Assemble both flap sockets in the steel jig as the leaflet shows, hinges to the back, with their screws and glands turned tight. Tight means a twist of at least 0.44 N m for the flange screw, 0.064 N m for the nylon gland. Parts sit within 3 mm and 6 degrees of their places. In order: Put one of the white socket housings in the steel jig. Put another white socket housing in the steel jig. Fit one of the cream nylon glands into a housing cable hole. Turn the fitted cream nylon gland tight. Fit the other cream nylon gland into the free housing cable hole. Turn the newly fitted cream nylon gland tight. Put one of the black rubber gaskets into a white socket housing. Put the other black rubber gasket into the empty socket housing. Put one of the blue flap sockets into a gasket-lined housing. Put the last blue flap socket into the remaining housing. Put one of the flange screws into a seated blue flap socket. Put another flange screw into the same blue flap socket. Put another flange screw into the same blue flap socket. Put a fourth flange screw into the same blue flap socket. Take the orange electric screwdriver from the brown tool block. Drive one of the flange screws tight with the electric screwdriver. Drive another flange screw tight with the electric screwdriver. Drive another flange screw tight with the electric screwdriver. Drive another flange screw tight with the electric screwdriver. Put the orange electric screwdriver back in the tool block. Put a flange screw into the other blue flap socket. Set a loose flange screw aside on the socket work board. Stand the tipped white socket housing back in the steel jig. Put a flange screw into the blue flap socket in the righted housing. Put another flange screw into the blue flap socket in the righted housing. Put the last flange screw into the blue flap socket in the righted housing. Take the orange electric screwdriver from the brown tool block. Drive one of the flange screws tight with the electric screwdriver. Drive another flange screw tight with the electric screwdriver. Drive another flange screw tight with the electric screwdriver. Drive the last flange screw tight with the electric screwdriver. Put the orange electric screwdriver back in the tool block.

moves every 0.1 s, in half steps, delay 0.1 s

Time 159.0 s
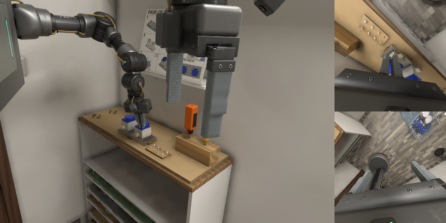C521 R508532323500600500532500405110e465450278 L476615497518597516407511536008e429511521

L457488547518580514500e448494537
L459488553516580516500e440500540
L460488558513580518500
L461490559511578519500
L465490561509578520500e446492528
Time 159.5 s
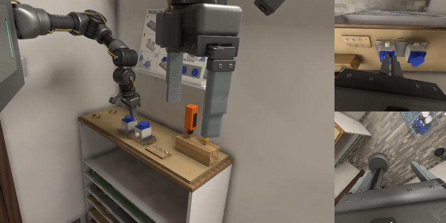C521 R508532323500600500532500405110e465450278 L466612509518597517450494586008e416510531

L469490564508580521500e447496525
L473490563505580521500
L478490562504580519500e458496517
Re498506501 L481492560503582518500e463502514
L486492559502582516500e471496511
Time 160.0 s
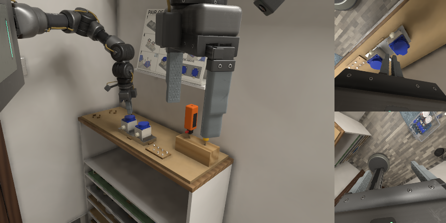C521 R508532323500600500532500405110e465451278 L458610526511599513521485597008e402508537

L489494557499582516500e485492506
Re502496499 L492500555499582516500e492504503
L495510545496582515500
L497526537495582513500
L497540527493570510500
